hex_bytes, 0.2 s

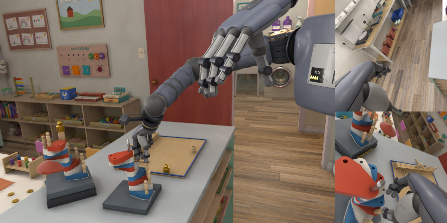R -109 405 872, 6 99 -8, -56 10 83, 29, tips 16 26 125, 24 69 126, 7 70 125, -10 40 66, -22 40 59. L 110 76 426, 0 100 0, 95 0 32, 96, tips 15 12 123, 21 -106 124, 4 -106 125, -13 -107 122, -28 -104 102. Base. Camera 541, -1 26 96, 100 5 0

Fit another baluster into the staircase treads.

800800800800800800B5A800800800800800800800800800800800800800800800800800800800800800000800800800800800800800800800800800800800800800800800800
